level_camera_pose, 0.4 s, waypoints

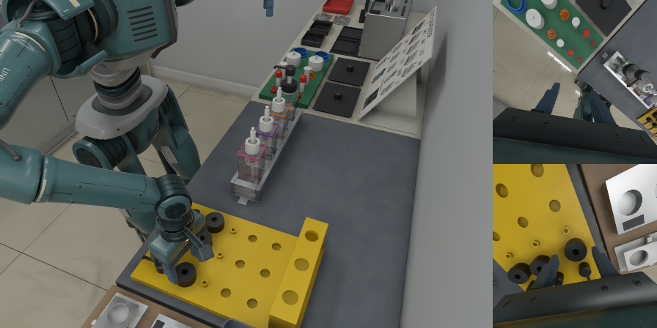R -130 672 418, 0 100 0, -55 0 -84, 62. L 67 423 1173, 1 100 0, 9 0 -100, 56. Base. Camera 740, 0 68 73, 100 0 0
R467668354500600500445500416062 L517606543501600500509500400056 B500500500

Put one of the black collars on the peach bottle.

R467676355500600500445500416063
